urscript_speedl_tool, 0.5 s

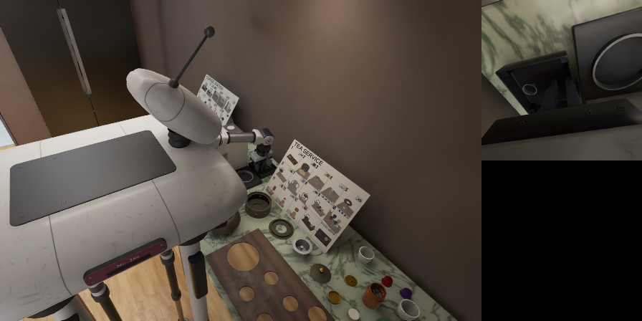R 136 935 1115, -6 99 11, -84 1 -54, 16. Base. Camera 964, 3 62 78, 100 -4 0

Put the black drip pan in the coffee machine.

speedl(in_tool([-0.014, -0.076, -0.065, 0.00, 0.11, 0.00]), a=5)
rq_move(219)
set_base([0.000, 0.000, 0.000])
